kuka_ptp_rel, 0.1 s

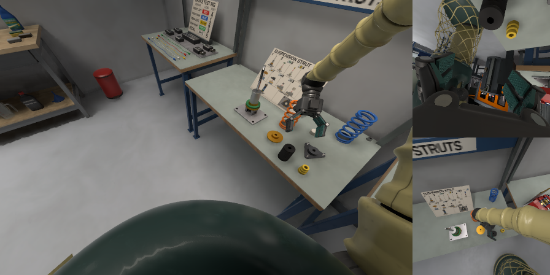R joints 137 15 -8 100 -7 -89 2, 554 -379 195, -80 16 -58, -21 -98 1, 105. Torso joints 537. Base. Camera 127 4 660, 63 4 -77, 6 -100 0

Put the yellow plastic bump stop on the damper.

PTP_REL {A1 0.40, A2 1.62, A3 -1.73, A4 0.14, A5 1.58, A6 0.39, A7 1.02}
